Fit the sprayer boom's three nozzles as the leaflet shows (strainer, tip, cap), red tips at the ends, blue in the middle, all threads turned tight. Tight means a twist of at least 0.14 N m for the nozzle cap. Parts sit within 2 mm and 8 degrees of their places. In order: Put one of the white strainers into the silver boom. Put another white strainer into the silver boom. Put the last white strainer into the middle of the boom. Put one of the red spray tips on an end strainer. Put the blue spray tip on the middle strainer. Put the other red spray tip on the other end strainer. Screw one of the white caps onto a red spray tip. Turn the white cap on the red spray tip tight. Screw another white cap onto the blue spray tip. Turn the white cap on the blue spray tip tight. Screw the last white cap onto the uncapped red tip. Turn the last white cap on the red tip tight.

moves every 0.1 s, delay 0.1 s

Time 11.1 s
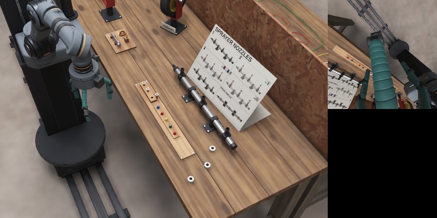C550 R438778489500600499411500454128e400707534

hold
B503500500
B510500500
B520500500
B531500500
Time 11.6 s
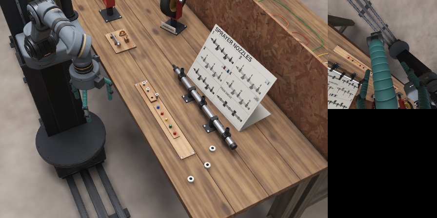C550 R439778488501600499411500454128e401707533

B541499500
B548499500
B555500500
B560500500
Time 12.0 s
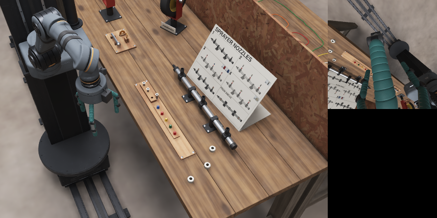C550 R447778470501600499411500454128e408707518

B564499500
B567499500
B568500501
B566500501
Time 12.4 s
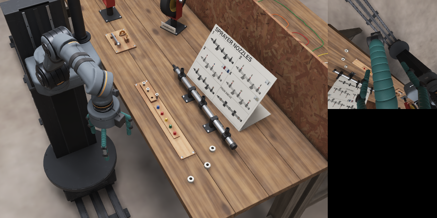C550 R460778444501600499411500454128e421707493

B564499500
B560499500
B555500500
B548500500
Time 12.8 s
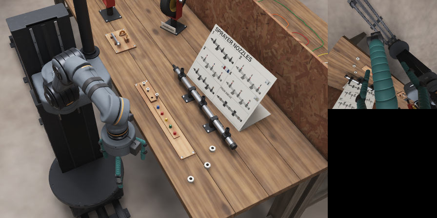C550 R472778422500600499411500454128e434707468

B540499500
B531499500
B521500500
B511500500
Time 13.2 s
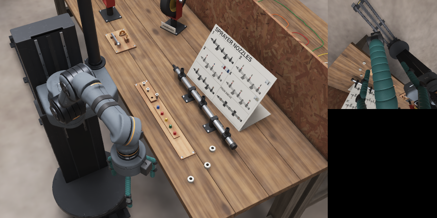C550 R481779405500600500411500454128e442707452

hold
hold
hold
hold
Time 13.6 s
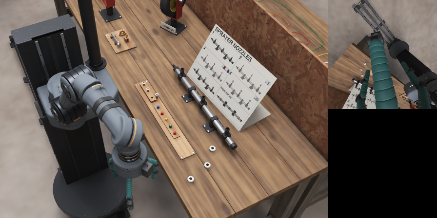C550 R481778404501600499411500454128e443707449

hold
R505502508500498500460
R511504517500495500460
R518507525500493500460
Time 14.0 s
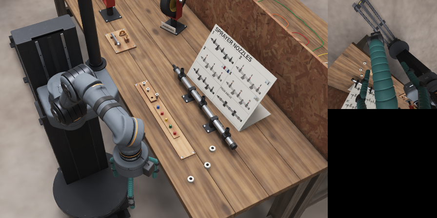C550 R483779406501600500412500452127e443707450

R522509530500491500460
R525510535500490500460
R527510539500489500460
R529512542500488500460
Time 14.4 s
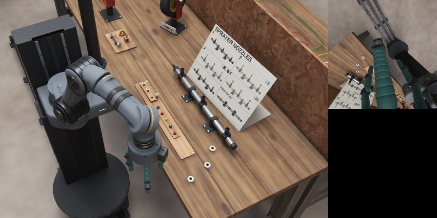C550 R493783420501600499420500440095e447705457

R530512542500487500460
R530512542500487500460
R529512542500488499460
R526512544501488499465
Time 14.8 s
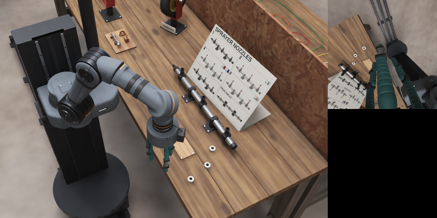C550 R506789438500600499433499426059e453704465

R522512546501487500500
R518512547500487500500
R514513549500488499500
R510512550500488499500
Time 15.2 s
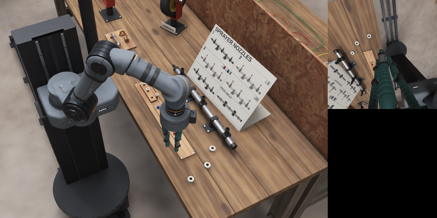C550 R514793456500600499446499416028e460704473

R508512550501488500500
R509513550501488500500
R509513550500488500500
R508513550500487500500
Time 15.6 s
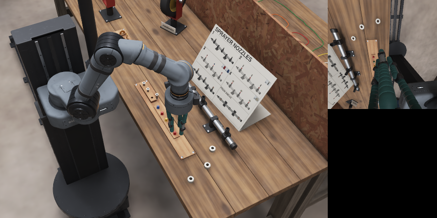C550 R519800480501600499465499406028e463704482

R506513551501487500500
R501513550501488500500
R497513550500488499500
R493513550500488499500
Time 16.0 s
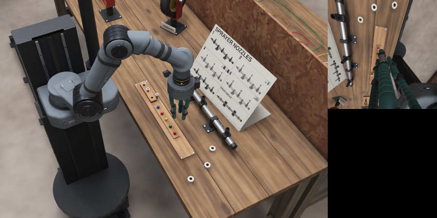C550 R521805500501600499481499402028e468705492

R489513550501488500500
R487514549501487500500
R486514548501487500500
R486513548501488500500
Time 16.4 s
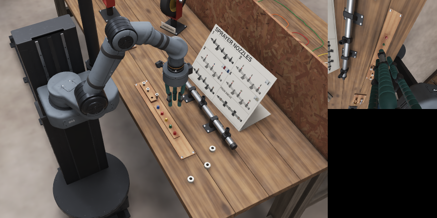C550 R517811522501600499500499400028e470706503

R485513548500488500500
R482514547500488500500
R479515546501488500500
R474515543501487500500
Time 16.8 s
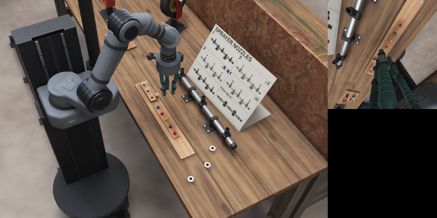C550 R509818546501600499521499402028e471708516

R470514540501487500500
R468514539501488500500e490507523
R467514538500488500500
R467514536500488500500
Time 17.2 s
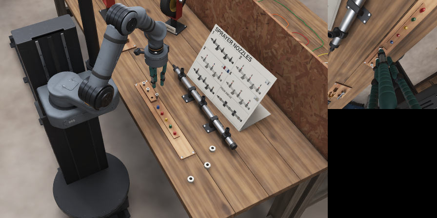C550 R496825564502600499539499408028e469710528

R469515535501488501500
R474515531501490501500
R479515524501491500500
R487515515501493500500
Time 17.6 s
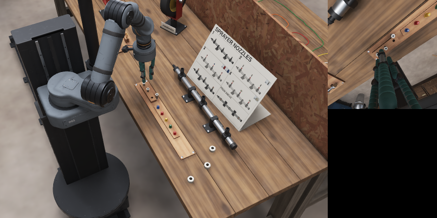C550 R483831578502600500553499416028e465714541

R494515507501495501500
R499510502
hold
hold
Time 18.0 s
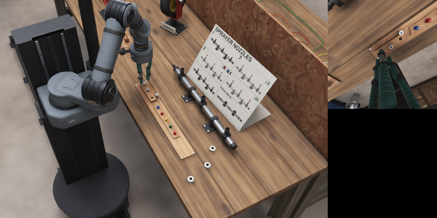C550 R481837581501600500559499419028e464717546

hold
R501509501
R501517503
R501516503
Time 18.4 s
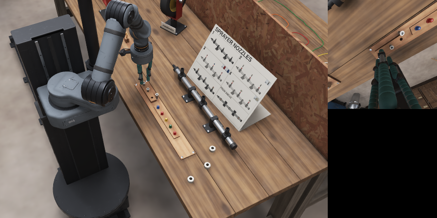C550 R481838581501600501558500419028e465718547

R501511501
R500508499
R500505499
R500502500
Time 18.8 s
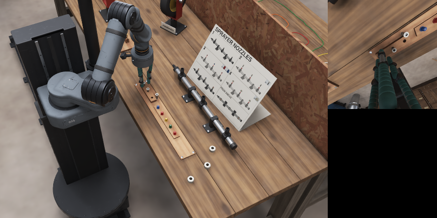C550 R481843582501600500558500419028e466722550

hold
R500500500500500499481
R500500500
hold
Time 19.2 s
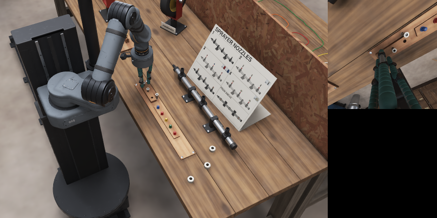C550 R481844582502600500558499419027e466722550

hold
hold
hold
hold
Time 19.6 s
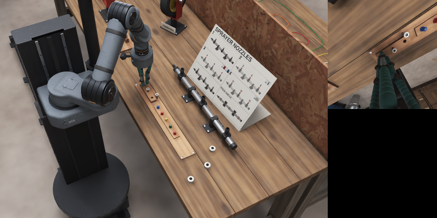C550 R481844582502600500558499419013e466722550

hold
R500491500
R500481500
R501472499
R504467497
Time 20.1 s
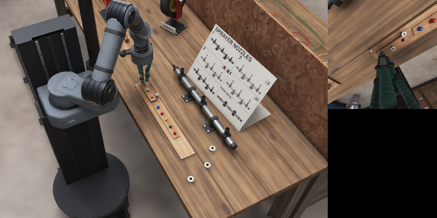C550 R481838582502600501558499419013e465720548

R514467488
R525472478499500501500
R533482470
R537491467
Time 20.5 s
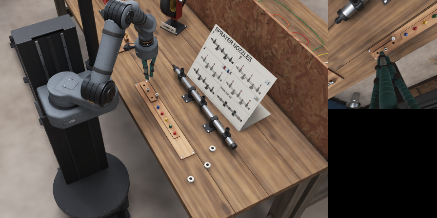C550 R489825575502600501559500419013e465712538

R539495466
R539496466
R539496466
R539495465
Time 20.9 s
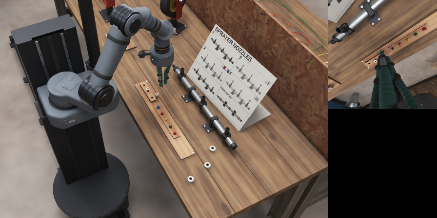C550 R506823560501600500559500419013e472711528

R539495466
R538495466
R538495466
R539495466
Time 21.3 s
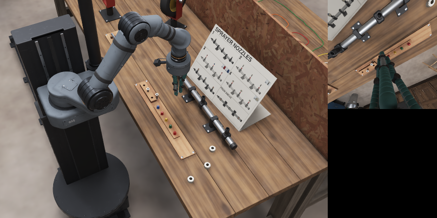C550 R520821547501600500559499419013e479713520

R539496466
R539495467500500499500
R538495467
R538495466
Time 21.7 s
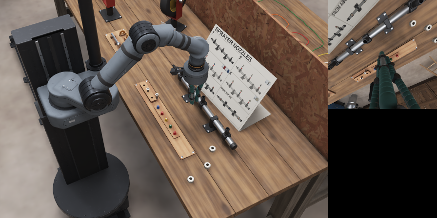C550 R539818530501600500559500419013e488717513

R539495466
R539496467500500500500
R538497468
R537497469
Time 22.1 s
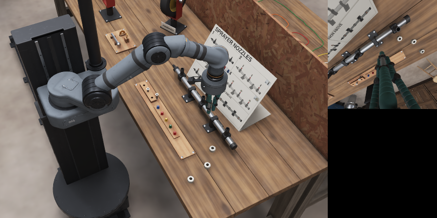C550 R556816515500600501559500419013e498724506

R533499472
R528503477
R522506482
R515506487
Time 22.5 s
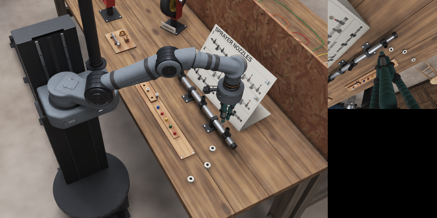C550 R568816504500600501559500419013e509736503

R508504493
hold
R501500500500500499500
hold
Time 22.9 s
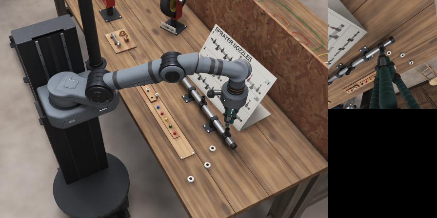C550 R572818501501600500559499419013e512742502

R500500500
hold
hold
R501501500
R502503499
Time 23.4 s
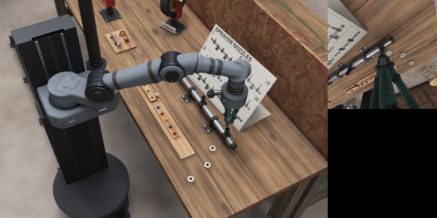C550 R572818501502600500559499419013e512741502

R502504498
R502503497
R501503498
R500503499
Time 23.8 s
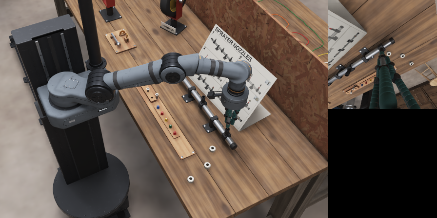C550 R573819500502600500559499419013e513743502

R500504500
R500503500
R500503500
R500503500
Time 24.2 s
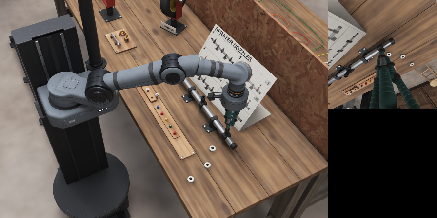C550 R573820500502600500559499419013e513744501

R500504501
R500503501
R500504501
R500504501
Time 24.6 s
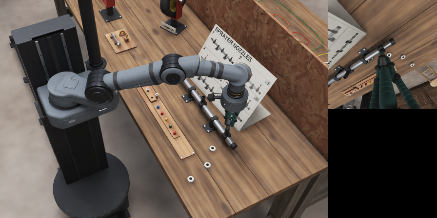C550 R573822500502600500559499419013e513744501

R500505501
R500505501
R499505500
R499505500
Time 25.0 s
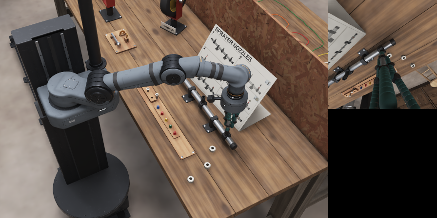C550 R573824500502600500559499419013e513744501

R500506500
R500505500
R500506501
R500507501
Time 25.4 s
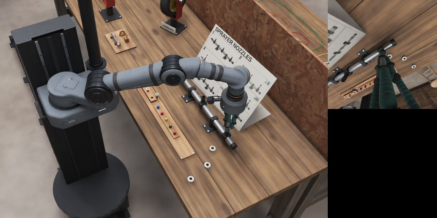C550 R573826500502600500559499419013e513745501

hold
R500500500
hold
hold
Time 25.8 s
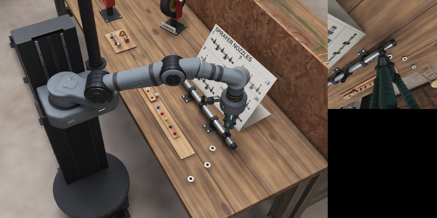C550 R573827500502600500559499419013e513745501

hold
hold
hold
R500500501500500500514
hold
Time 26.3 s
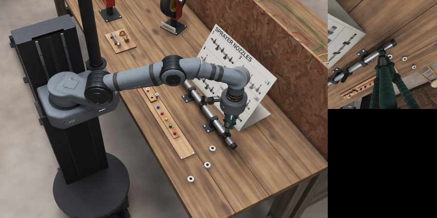C550 R573827500502600500559499419013e513745501

hold
hold
hold
hold
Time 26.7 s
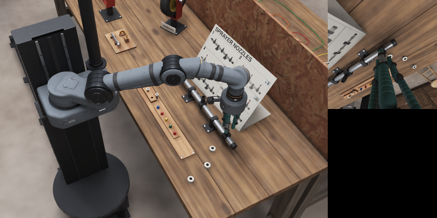C550 R573827500502600500559499419027e513745501

hold
hold
R499491501
R496483503
R486485511500498500500
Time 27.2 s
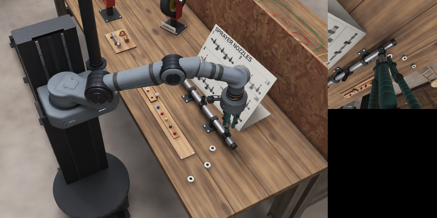C550 R573824501502600500559499419027e513744501

R475493520500496501500
R466499527500495501500
R461504531500494501500
R459506533500494501500
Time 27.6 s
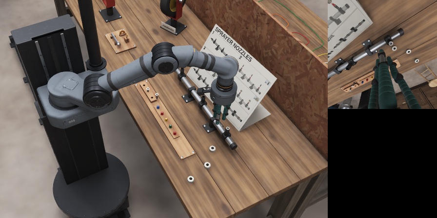C550 R563822508502600500563499422027e505733503

R459506533500494501500
R459507533500494501500
R458507533500494501500
R458507533500494501500
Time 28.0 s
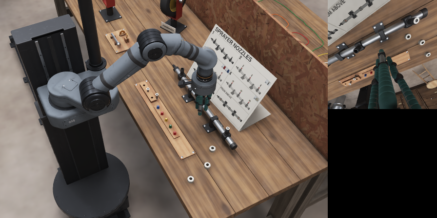C550 R546824523502600500570499428027e494723509

R459507533500494501500
R459507532500494502500
R459506533501494502500
R460506534501494501500
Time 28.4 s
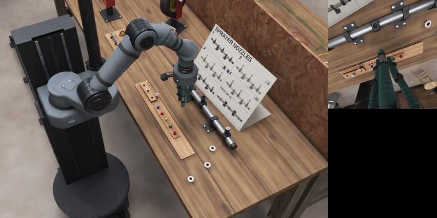C550 R525828539501600500577499436027e485717516

R460507533500494501500
R460507533500495501500
R461507531500495501500
R466508527500495501500
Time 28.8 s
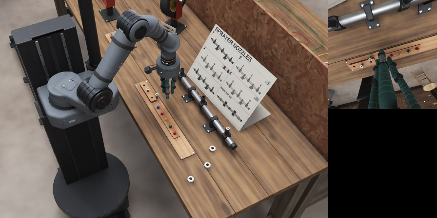C550 R508831554501600500582499442027e478715525

R472510522500495501500
R483513514501496501500
R492515507
R498510502
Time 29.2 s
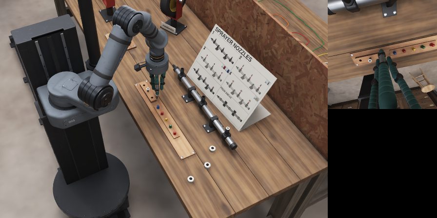C550 R498835562501600500585499448027e473716533

hold
R500500500500499500500
hold
hold
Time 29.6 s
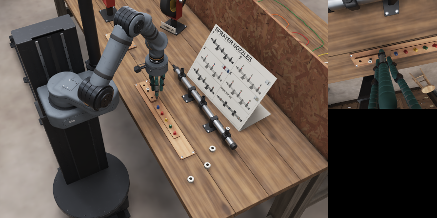C550 R497838563500600500585500448027e474718534

R500505501
R499511501
R499512501
R500510501
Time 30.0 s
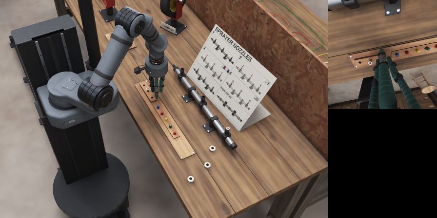C550 R497841563500600500586500448027e475719536

R500508500
R500505500
R500502500
hold
